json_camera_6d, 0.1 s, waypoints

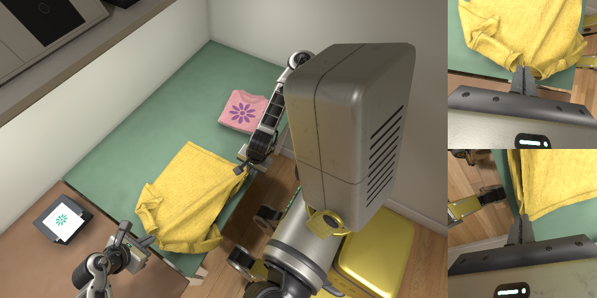R 100 80 853, -4 47 88, -84 -49 23, 3. L -229 281 705, 32 3 95, 84 46 -29, 2. Base. Camera 1595, -2 -51 -86
{"right": {"position": [0.100, 0.080, 0.853], "rotation": [-0.545, 0.729, -0.415, -0.838, -0.494, 0.232], "gripper": 0.003}, "left": {"position": [-0.229, 0.281, 0.705], "rotation": [0.449, -0.885, -0.120, 0.836, 0.464, -0.294], "gripper": 0.002}, "base": [0.000, 0.000, 0.000]}

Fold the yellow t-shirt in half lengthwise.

{"right": {"position": [0.104, 0.079, 0.851], "rotation": [-0.545, 0.727, -0.418, -0.838, -0.485, 0.250], "gripper": 0.000}, "left": {"position": [-0.239, 0.299, 0.706], "rotation": [0.416, -0.884, -0.212, 0.836, 0.464, -0.293], "gripper": 0.000}, "base": [0.000, 0.000, 0.001]}
